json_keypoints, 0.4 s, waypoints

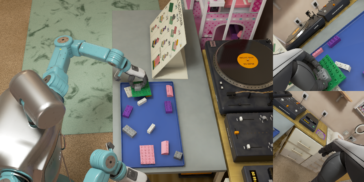R 533 -131 250, 0 0 -100, 100 0 0, 96, tips 15 -12 123, 21 106 124, 4 106 125. L 430 482 75, 1 -2 -100, -94 -33 0, 25, tips 15 -27 124, 21 -67 125, 5 -68 125. Base. Camera 614 -685 1500, -10 62 -78, 98 18 2
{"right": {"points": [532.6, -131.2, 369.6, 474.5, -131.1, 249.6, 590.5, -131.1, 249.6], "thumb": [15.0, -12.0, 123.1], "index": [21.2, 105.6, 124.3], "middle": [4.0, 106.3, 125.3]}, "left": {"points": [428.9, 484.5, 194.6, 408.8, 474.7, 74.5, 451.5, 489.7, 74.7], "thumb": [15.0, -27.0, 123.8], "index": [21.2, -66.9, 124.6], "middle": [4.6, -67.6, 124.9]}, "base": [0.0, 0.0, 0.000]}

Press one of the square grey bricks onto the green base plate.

{"right": {"points": [532.5, -131.0, 369.8, 474.5, -131.0, 249.8, 590.5, -131.0, 249.8]}, "left": {"points": [382.2, 588.5, 193.9, 369.9, 580.0, 73.9, 397.3, 593.5, 74.0], "thumb": [19.3, -62.4, 108.7], "index": [20.2, -44.3, 115.9], "middle": [4.8, -56.2, 120.7]}, "base": [0.0, -0.1, 0.000]}
